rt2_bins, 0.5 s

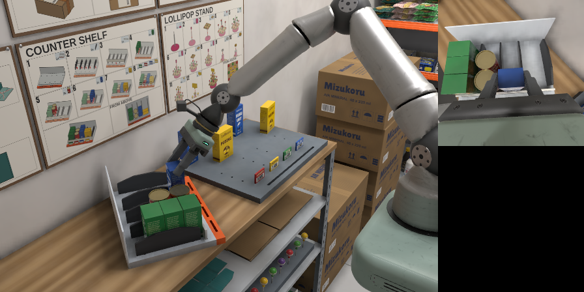R 620 207 143, 36 55 -76, 85 -52 2, 50. Base. Camera -77 885 688, 56 -69 -45, -79 -61 -3

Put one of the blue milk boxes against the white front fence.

0 127 128 121 128 128 128 157 128 128 128
